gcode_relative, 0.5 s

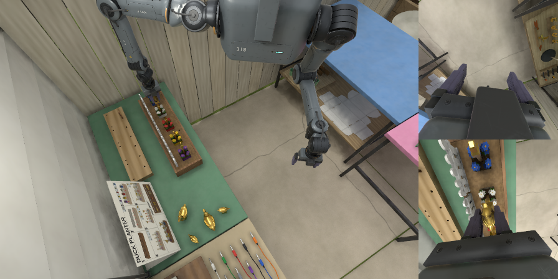R 32 -561 1008, 0 0 -100, -64 77 0, 28. L 300 300 978, 0 0 -100, 0 -100 0, 94. Base. Camera 809 -29 2117, -45 -13 -89, -18 98 -6

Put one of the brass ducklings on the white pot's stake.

T1 G91 G1 X1.6 Y-0.2 Z-22.7 A-0.4 B0.3 C-0.5 S0.3
